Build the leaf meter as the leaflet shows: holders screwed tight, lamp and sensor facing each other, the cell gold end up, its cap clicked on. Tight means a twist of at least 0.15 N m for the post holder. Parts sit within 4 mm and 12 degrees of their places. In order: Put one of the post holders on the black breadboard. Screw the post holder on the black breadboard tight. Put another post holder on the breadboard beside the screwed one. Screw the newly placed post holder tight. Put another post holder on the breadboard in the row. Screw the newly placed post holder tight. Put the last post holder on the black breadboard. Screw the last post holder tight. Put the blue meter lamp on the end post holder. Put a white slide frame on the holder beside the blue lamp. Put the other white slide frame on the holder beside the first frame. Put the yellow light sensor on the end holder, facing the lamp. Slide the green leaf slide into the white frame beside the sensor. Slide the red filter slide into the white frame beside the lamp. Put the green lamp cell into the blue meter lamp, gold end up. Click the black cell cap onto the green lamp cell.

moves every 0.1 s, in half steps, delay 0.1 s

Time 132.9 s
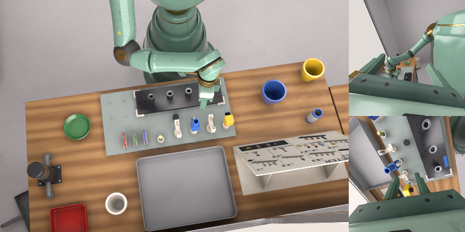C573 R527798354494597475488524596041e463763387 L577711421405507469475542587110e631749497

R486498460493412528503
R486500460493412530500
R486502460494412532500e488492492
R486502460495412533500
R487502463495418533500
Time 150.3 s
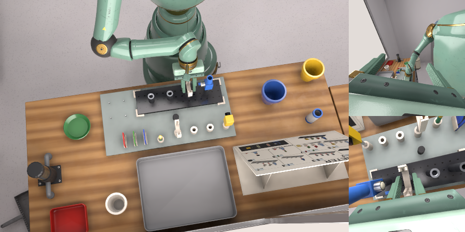C573 R517819376505591459401499484029e441772400 L577711421405507469475542587110e631749497

R500448500
R498444499
R494450484e501492489
R490462464502500501500e496486485
R483478437
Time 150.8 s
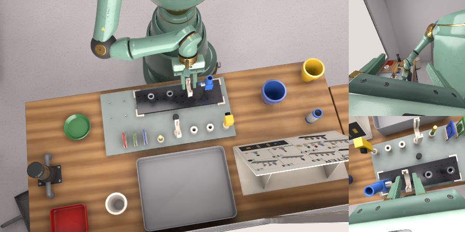C573 R516806372505591459401499484029e442769397 L577711421405507469475542587110e631749497

R477488418503500499503
R478492425
R482496440
R483498443
R481502438500500500500
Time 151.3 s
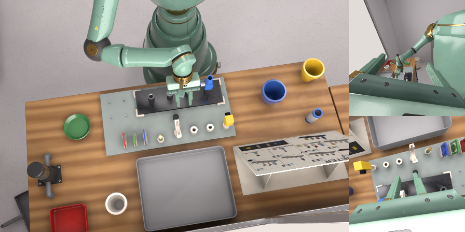C573 R510805353505592461401499484032e438762392 L577711421405507469475542587110e631749497

R480512426
R478522421
R483528443500500500500
R490528471
R495518491
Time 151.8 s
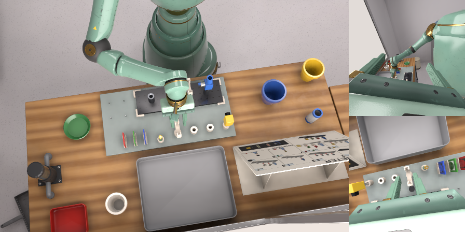C573 R506811337505592462401499484032e438760390 L577711421405507469475542587110e631749497

R498508499
hold
hold
hold
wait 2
R502516501
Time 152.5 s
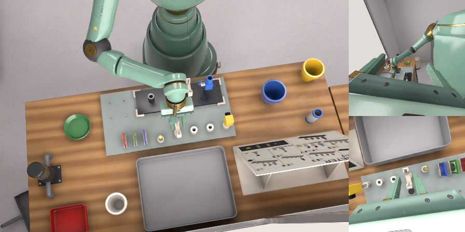C573 R506812336505592461401499484032e438761390 L577711421405507469475542587110e631749497

R502534501
R502544501
R499548502
R499546502
R500538500
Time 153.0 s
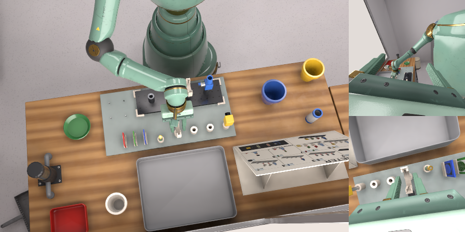C573 R506824336505592462401499484032e440764392 L576711421405507469475542587110e631749497

R500520500
hold
hold
R499500502501500498468
hold
hold
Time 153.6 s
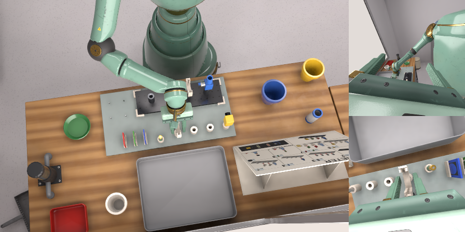C573 R506826336506592462401500484015e440765393 L577711421405507469475542587110e631749497

hold
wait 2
R500482500
R499460502
R499440506e489490495
R497428516
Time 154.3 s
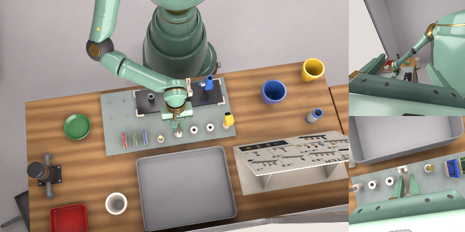C573 R506821337506592462401500484015e439763392 L577711421405507469475542587110e631749497

R490430544
R485440570
R483464574
R486484567501500503500
R489496557
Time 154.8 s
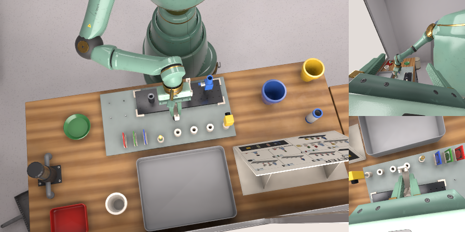C573 R503806351506592461401500484015e430760393 L576711421405507469475542587110e631749497

R490502555
R486506567
R483506578
R486506567
R491506542
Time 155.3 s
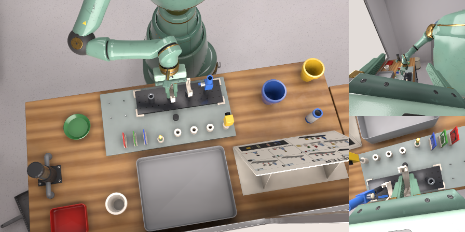C573 R499807369506592461401499484015e424760398 L576711421405507469475542587110e631749497

R497506521
R499506506
R499504502
R499502502
hold
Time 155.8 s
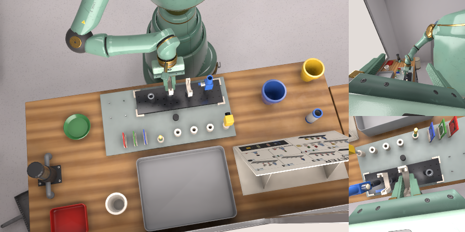C573 R498808373505592462401499484015e423761399 L577711421405507469475542587110e631749497

R500500500
hold
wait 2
R499506502
R499514502501502498500
R500516500
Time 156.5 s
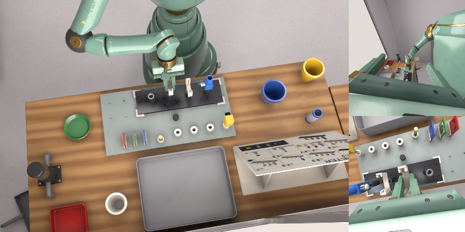C573 R498810373506592462401500485015e423761399 L577711421405507469475542587110e631749497

R500516500e499510511
R500520500
R498526499
R499530502
R499530502
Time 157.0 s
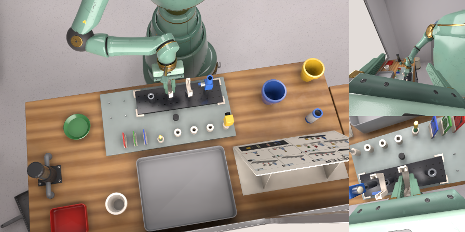C573 R498817373506592462401500485015e423763402 L577711421405507469475542587110e631749497

R500524500
R500514500
R500506500
R500504500
hold
hold
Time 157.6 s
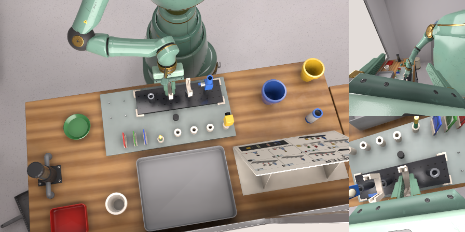C573 R498820373506592462401500485015e423764402 L577711421405507469475542587110e631749497

R500504500500500500514
hold
hold
hold
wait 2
R498500499500500500471
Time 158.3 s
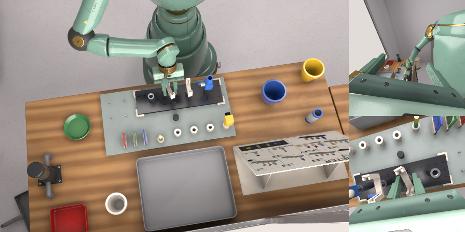C573 R498821373506592462401500485029e423765403 L577711421405507469475542587110e631749497

hold
R499498502
hold
hold
hold
R500500500500500500514
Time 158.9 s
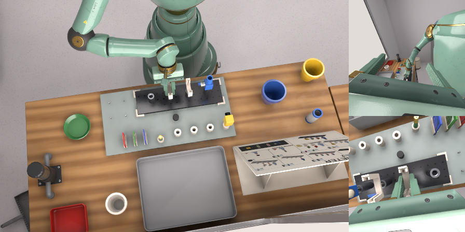C573 R498821373506592462401500485015e423764403 L577711421405507469475542587110e631749497

hold
hold
hold
hold
hold
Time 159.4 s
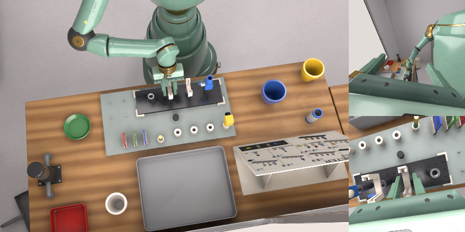C573 R498821373506592462401500485029e423765403 L577711421405507469475542587110e631749497

R499482502
R499462502
R500450500
R503444499
R514450493502500501500
